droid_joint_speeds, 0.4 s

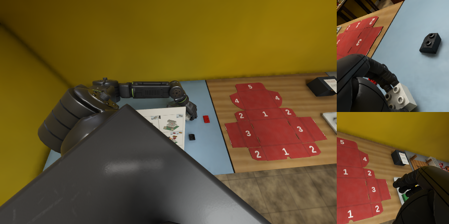R joints -3 115 17 119 -84 59 -140, 462 -333 1262, 0 0 -100, 100 0 0, 81, tips 13 -10 103, 18 89 104, 3 90 105, -11 90 102, -24 88 86. L joints 23 50 -49 108 73 -54 -42, 403 149 882, 0 0 -100, -23 97 0, 27, tips 13 -18 105, 20 -58 105, 6 -58 105, -8 -33 50, -18 -33 44. Torso joints 835. Base. Head 40 61. Camera 103 41 1487, 36 31 -88, 65 -76 0

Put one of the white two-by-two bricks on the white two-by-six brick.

[-0.01, 0.00, 0.00, -0.01, 0.00, 0.00, -0.01, 0.00, 0.000, 0.000, 0.000, 0.000, 0.000, 0.000, 0.000, 0.000, 0.000, 0.000, 0.000, 0.000, 0.000, 0.000, 0.000, -0.43, 0.94, 0.32, 0.41, 0.59, 0.42, -0.15, 0.85, 0.002, 0.001, 0.000, 0.000, 0.000, 0.000, 0.000, 0.000, 0.000, 0.000, -0.002, -0.004, -0.001, -0.003, -0.001, 0.000, 0.000, 0.000, 0.000, 0.00, 0.00]
